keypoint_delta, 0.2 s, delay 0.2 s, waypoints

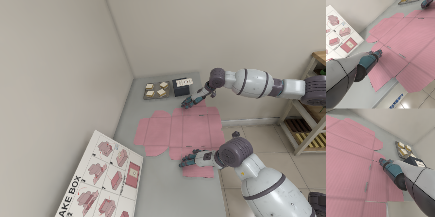R 124 739 710, 14 99 -6, -89 16 43, 35, tips 72 128 92, 37 177 119, 6 189 127. L 93 740 312, 15 99 -5, 93 -15 -32, 35, tips 72 -128 92, 38 -178 119, 7 -190 126. Base. Camera 1549, -12 69 71, 99 17 0

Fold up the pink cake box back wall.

R518480496500500500508500496t500500500i500500500m499496504 L538475495500500501508500499t501500500i500500499m500504504 B500500500
